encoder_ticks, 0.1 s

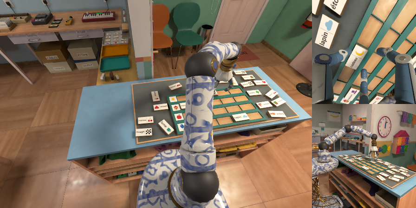R joints 6 49 -49 76 33 66 125, 516 -340 82, 0 -12 -99, -100 1 0, 66, tips 0 -41 147, 36 21 147, -36 21 147. Torso joints 495. Base. Camera 14 139 663, 61 -11 -79, -18 -98 0
2122,2608,1492,2907,2420,2796,3473,66,0,-41,147,36,21,147,-36,21,147,495,0,0,2048

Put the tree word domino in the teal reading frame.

2125,2610,1493,2904,2421,2798,3473,66,0,-40,147,36,20,147,-36,21,147,495,-1,-33,2048
